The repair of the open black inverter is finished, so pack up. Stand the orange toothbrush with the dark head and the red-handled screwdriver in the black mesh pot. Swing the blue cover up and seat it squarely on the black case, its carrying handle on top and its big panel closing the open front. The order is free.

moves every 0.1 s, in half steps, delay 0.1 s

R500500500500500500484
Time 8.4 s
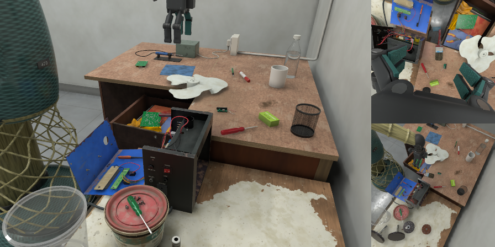C529 R492551482500600500526500597112e389441454

R521514497500494500500
R555536494498486499469
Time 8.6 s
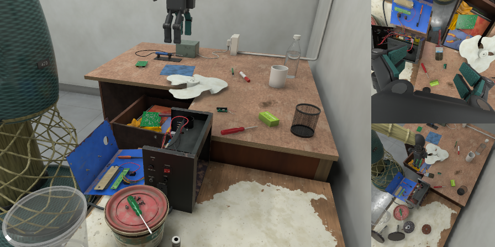C529 R493551482500600500526500597106e389441454

R579552492496480501500
R584556493496478499480
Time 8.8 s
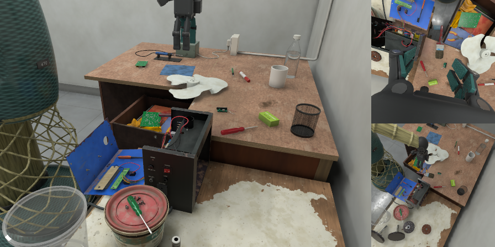C529 R503557481500600498517502599080e399447454

R583552493498478499500
R581552490498478499479
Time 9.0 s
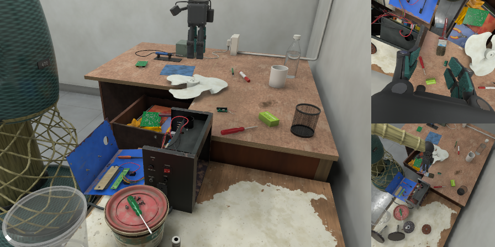C529 R510562481500600498511502599065e403451454

R583556491497478497500
R583554493497478497480
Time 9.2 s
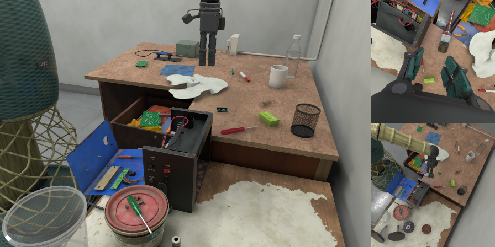C529 R519567480499600497503503600049e412458453

R581552492497478497500
R581552490497478497500
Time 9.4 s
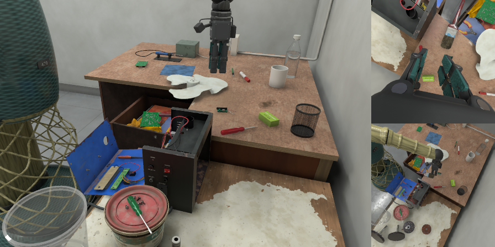C529 R528573479500600496494504600033e419466453

R583554491497478497500
R583554493496478499500
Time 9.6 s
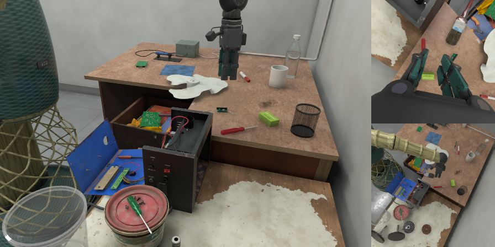C529 R537579478501600495486505599033e426475454

R581554492496478499500e559598503
R581554492497478497500e555604504
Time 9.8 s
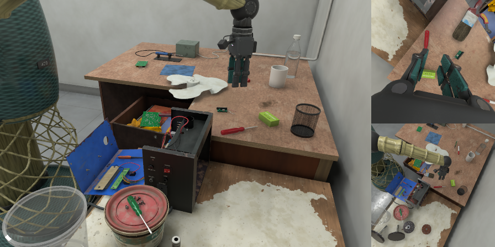C529 R548586477501600493476507597033e437491455

R572560492497480497500
R555568494497484497500
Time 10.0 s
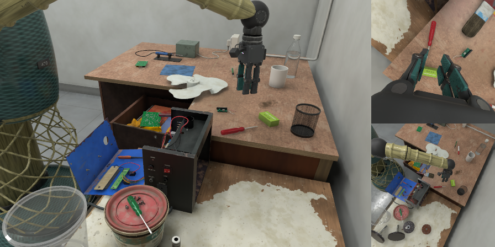C529 R554591476502600493470507595033e440497455

R534576495499492498500
R517586492
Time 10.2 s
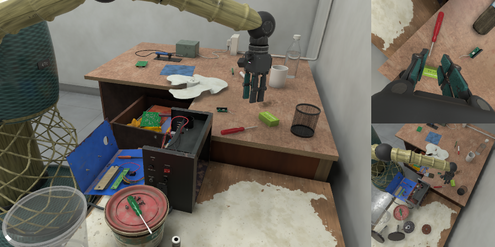C529 R560598476502600492465508593033e444508456

R506574493
R501550496
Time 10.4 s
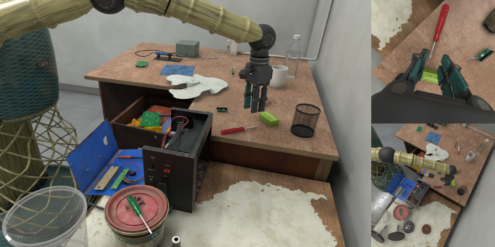C529 R561608475502600492465508593033e447515457

R500522500
R498508499
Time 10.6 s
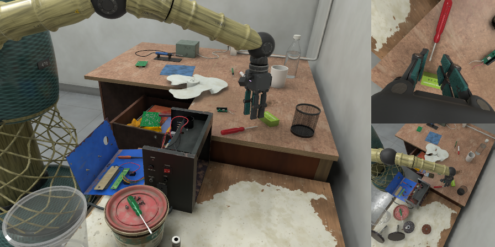C529 R561612475502600492465508593033e448518457

hold
hold
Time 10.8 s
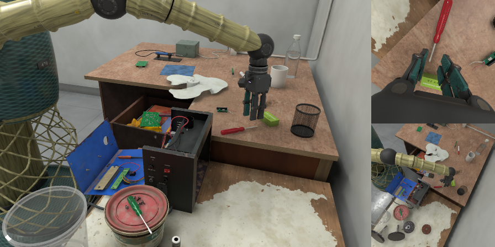C529 R561613475503600492465508593033e448518457

hold
R505528495
R509556490
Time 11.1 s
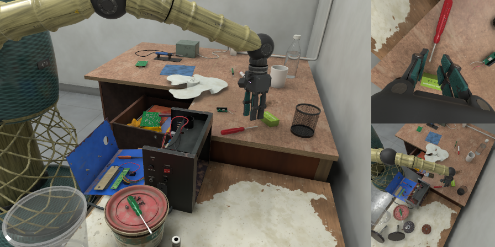C529 R561613475503600492465509593033e448518457

R506558491
R501534496
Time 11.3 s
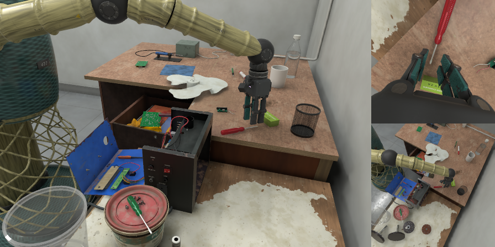C529 R562619474503600492465508593033e449523457

R498514499
hold
